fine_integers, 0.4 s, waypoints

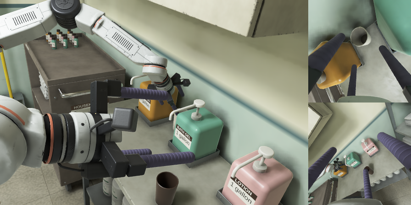R 489 -459 459, 97 9 -24, 12 -99 10, 116. L 818 68 161, 53 17 -83, -14 -95 -28, 98. Camera 323 -748 716, 38 77 -51, 92 -38 10
48914,-45928,45948,24605,2472,19277,11600,81771,6766,16096,-27816,3082,-7821,9802

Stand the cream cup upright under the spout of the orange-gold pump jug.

48913,-45941,45940,24590,2480,19281,11600,87868,7871,6740,-27817,3214,-7778,10364
